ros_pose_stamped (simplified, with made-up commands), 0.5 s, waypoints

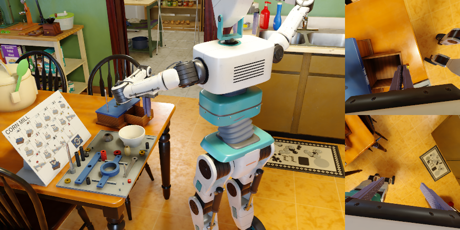R 364 -355 1215, 0 0 -100, 0 -100 0, 128. L 471 229 834, -1 0 -100, -85 -53 1, 5. Base. Camera -1011 911 1732, 76 -43 -49, -51 -86 -3
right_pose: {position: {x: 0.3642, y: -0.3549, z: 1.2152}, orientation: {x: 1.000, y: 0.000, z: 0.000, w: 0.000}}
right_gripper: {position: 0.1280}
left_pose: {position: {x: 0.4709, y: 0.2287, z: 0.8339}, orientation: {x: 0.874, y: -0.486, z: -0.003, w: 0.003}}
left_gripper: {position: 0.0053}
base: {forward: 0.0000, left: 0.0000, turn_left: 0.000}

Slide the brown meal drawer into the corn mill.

right_pose: {position: {x: 0.3642, y: -0.3551, z: 1.2151}, orientation: {x: 1.000, y: 0.000, z: 0.000, w: 0.000}}
left_pose: {position: {x: 0.5256, y: 0.2623, z: 0.8342}, orientation: {x: 0.874, y: -0.486, z: -0.002, w: 0.000}}
left_gripper: {position: 0.0001}
base: {forward: 0.0000, left: -0.0001, turn_left: 0.000}
